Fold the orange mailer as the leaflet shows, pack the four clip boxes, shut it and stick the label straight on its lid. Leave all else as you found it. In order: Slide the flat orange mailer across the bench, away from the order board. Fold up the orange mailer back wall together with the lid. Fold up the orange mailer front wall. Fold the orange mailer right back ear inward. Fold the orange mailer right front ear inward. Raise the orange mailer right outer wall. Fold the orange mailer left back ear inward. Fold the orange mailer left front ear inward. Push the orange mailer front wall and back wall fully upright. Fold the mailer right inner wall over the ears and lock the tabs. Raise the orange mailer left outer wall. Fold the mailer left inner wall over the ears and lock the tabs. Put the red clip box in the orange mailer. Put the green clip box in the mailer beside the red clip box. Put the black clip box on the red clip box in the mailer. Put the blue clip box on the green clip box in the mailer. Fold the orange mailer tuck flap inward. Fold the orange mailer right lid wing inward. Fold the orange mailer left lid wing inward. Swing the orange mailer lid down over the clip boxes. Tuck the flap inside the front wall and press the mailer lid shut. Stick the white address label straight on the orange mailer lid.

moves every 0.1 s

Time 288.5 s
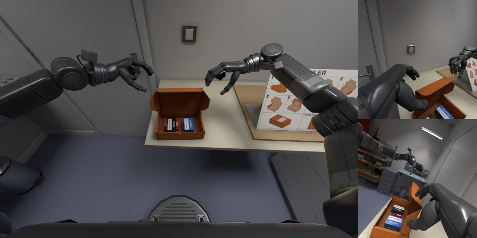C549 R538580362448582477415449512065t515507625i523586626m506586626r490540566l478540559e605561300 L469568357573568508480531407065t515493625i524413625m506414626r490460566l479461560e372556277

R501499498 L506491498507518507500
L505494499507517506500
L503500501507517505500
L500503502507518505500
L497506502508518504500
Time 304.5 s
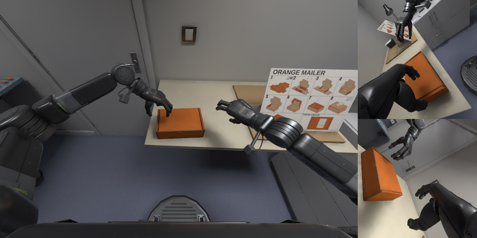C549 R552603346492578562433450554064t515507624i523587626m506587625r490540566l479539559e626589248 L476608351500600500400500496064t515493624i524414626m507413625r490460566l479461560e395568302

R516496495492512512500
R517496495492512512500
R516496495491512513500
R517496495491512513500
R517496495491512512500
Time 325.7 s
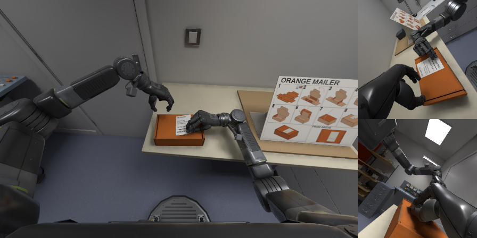C549 R511618335419557488443418497000t517537624i523548625m507548625r490543556l478542551e578621271 L480603354498600499401498484041t515481624i523425625m506425626r490460566l478461560e398564304

hold
R500499499
hold
hold
hold
R501499499
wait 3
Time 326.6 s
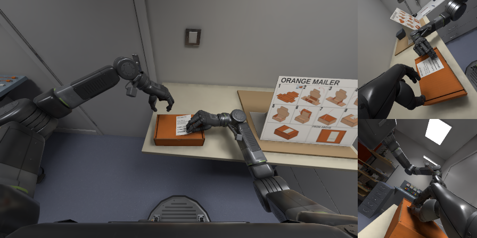C549 R511618335419557488443418497000t517537624i523548625m507548625r490543556l478542551e578621271 L480603354498600499401498484041t515481624i523425625m506425626r490460566l478461560e398564304

R499499499 L518505498
R497499499 L537512497
L547516496
L545515496e529505514
L539517496
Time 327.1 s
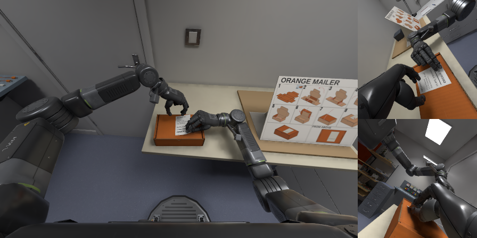C549 R510618335419557488443418497000t517537624i523548625m507548625r490543556l478542551e578621271 L498610352497600499401497484042t515481624i523425625m506425626r490460566l478461560e409567310

L530520496
L517522497
L505521499
L500517500
L499513499
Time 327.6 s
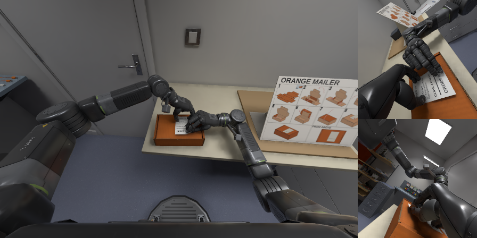C549 R511618335419557488443418497000t517537624i523548625m506548625r490543556l478542551e578621271 L505620352498600500401498484041t515481624i523425625m506426625r490460566l478461560e415572311

L499508498m500499500
hold
Rt503512496 Lm500497501
Rt503511496 Li501499501
Rt502509497i499495498m499497498 Lm500496502
Rt501503499i500498499m500499499
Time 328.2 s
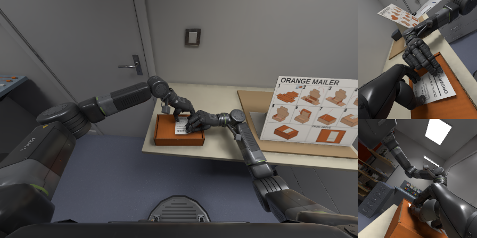C549 R511618335419557488443418497000t517537624i523548625m506548625r490543556l478542551e578621272 L505620353499600500401499484040t515481624i523426625m506427624r490460566l478461560e415573311

Rt500499500i500501500m500501500 Li501498501m500496502
Rt500499500m500502500 Lm500495502
Rt500498500i500502500m500502500
Rt500498500i500503500m500503500
Rt500494500i500508501m500507501r500499501l500499501 Lm500495502
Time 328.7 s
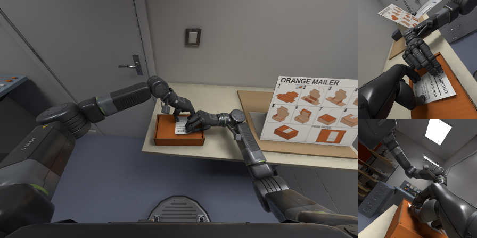C549 R511618335419557488443418497001t517534624i523550625m506551624r490543556l478542551e578621272 L505620353499600500401499483041t515481624i524425626m506426625r490460566l478461560e415573312

Rt499493500i500510501m500510501r500500503l500500503 Lm499494502
Rt498493500r500499504l500499503
Ri500505500m500505500r500497505l501497504
Rr500497504l501498505 Li501498500m500494502
Rt498497500r500498504
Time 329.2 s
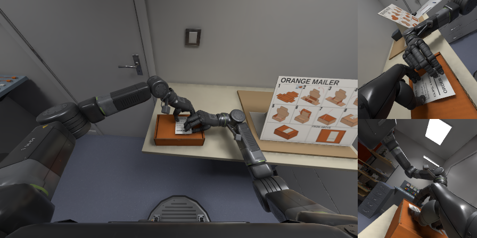C549 R510618335419557488443418497017t516528624i523560626m506561625r490540561l479539556e578621272 L505620353499600501401500483041t515481624i524425626m506425625r490460566l478461560e415573312

R501500500r500500502l500501503 Lm500494502
Rr500500502l500500502
hold
Rr500501502
R503500500t499497501 Li500499500
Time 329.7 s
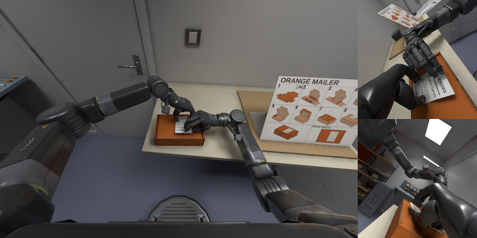C549 R511618335419557488443418497018t515529624i523561626m506561625r490540566l479539560e578621272 L505620353499600501401499483042t515481624i524425625m506425625r490460566l478461560e415573312

R505500500 Lm501493502
R506500500
R505500500
R506499500 Lm501493503
R506499500
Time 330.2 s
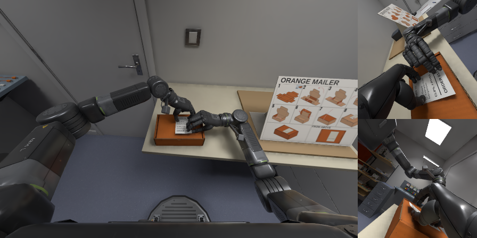C549 R514618335419557488443418497018t514529624i523561626m506561625r490540566l479539560e579621272 L505620353499600501401499483042t515481624i524424625m506425625r490460566l478461560e415573312

R506500500
R505500500t500497501 Li499499500
hold
hold
Lm501492503
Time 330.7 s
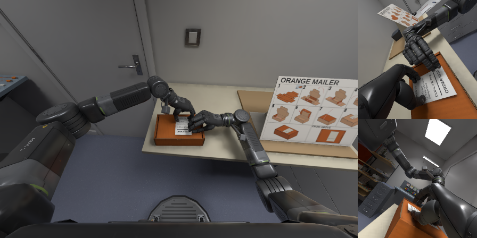C549 R515618335419557488443418497017t514529625i523561626m506561625r490540566l479539560e580621271 L505620353499600501401499483042t515481624i523424625m506425625r490460566l478461560e415573312

Li500500501
R502499500t501497500
R507498500
R512495500 Li500501500
R515489500
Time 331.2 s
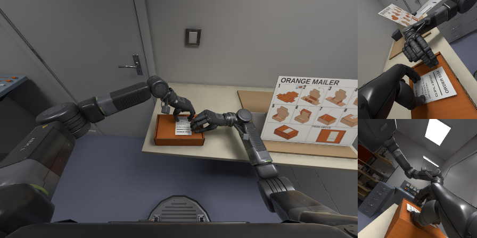C549 R518617335419557488443418497020t515527625i523561626m506561625r490540566l479539560e581620271 L505620353499600501401500483042t515481624i523424626m506425625r490460566l478461560e415573312

R517483499t500502500 L499507498m500492503
R518478495t500505500
R519475491t500506500 L499506498499500502500m500491503
R519473489 L499501499499500501500i501501499
R518472488 L499495496499500499500
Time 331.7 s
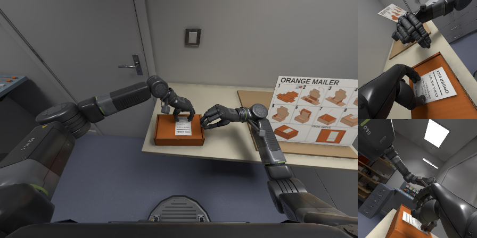C549 R527606332419557488443418497015t515532625i523561626m506561625r490540566l479539560e588618270 L505620353499600501401499483042t515481624i524425626m506425626r490460566l478461560e415573311

R518471487 L499494479
R518471487 L499495463i500499500m500497500e484497494
R518471486 L499502469m500505498
R516473486 L499507487m500507497
R510483492 L499509498m500506498
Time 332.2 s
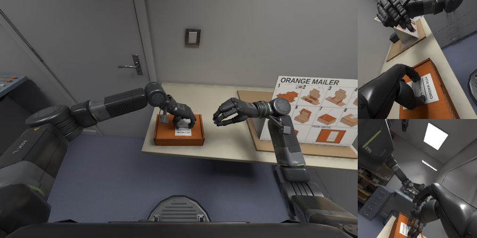C549 R537590325419557488443418497014t515532625i523561626m506561625r490540566l479539560e596615267 L505620342500600500401501483043t515482624i524425625m506422625r490460566l478461560e410573309

L499506501500500500500m500503499
L498505500m500503500
Lt500496500i499501500m500501500l501500499
L497500500t501491499i499503500m500503500r500500498l501500498
R499499499 L497495498t501487498i499506499m499506499r500500497l501500497
R499499499 L498492487r500500497
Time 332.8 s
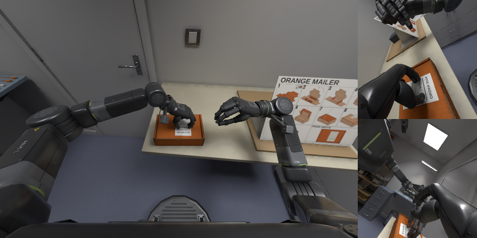C549 R537590325419557488443418497014t515532625i523561626m506561625r490540566l479539560e596615266 L505620341500600500401500483032t516474623i523428625m506426624r490460564l479461558e409574309

L499493477t499507501i501497501m500498501r500500502l500500502
L499501480i501495501r500500502l500500502
L500508491
L500509498m500499500r500500501
L499506500
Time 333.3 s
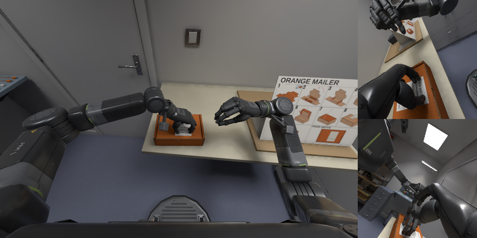C549 R537590325419557488443418497014t515532625i523561626m506561625r490540566l479539560e596615267 L505621335501600500401501483040t515481624i524425625m506426625r490460566l479461559e407575308

L498505500
L498503500m500499501
L498494500t500501500
L496482499m500499501
L486472494
L474470488e475482491
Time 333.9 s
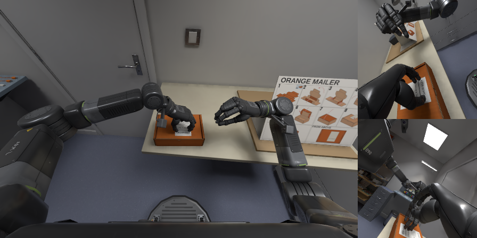C549 R537590325419557488443418497014t515532625i523561626m506561625r490540566l479539560e596615266 L502615334500600500401500483042t515482624i524425625m506425626r490460566l479461559e405572307

L463472483
L457474481
L455476480
L454477480
L454477480
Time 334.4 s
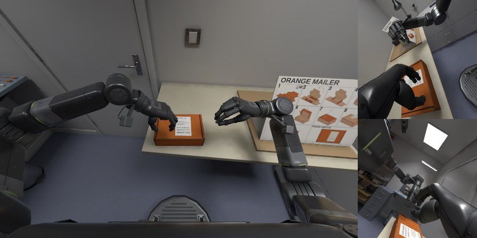C549 R537590325419557488443418497014t515532625i523561626m506561625r490540566l479539560e596615266 L481602325500600501401501483042t515482624i524425625m506425626r490460566l479461559e386564295

L458478481
L473486487
hold
hold
hold
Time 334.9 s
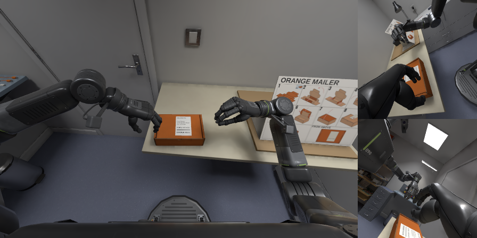C549 R538590325419557488443418497014t515532625i523561626m506561625r490540566l479539560e597615267 L470596320500600501401501483042t515482624i524425625m506425626r490460566l479461559e377561286

hold
hold
hold
hold
hold
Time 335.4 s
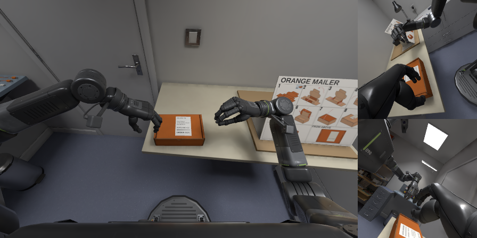C549 R537590325419557488443418497014t515532625i523561626m506561625r490540566l479539560e596615267 L470596320500600500401500483042t515482624i524425625m506425626r490460566l479461559e377561285

hold
hold
hold
hold
hold
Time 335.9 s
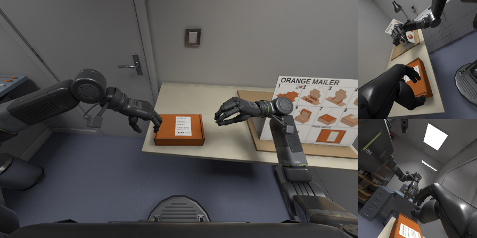C549 R537590325419557488443418497014t515532625i523561626m506561625r490540566l479539560e596615267 L470596320500600500401500483042t515482624i524425625m506425626r490460566l479461559e377561285

done
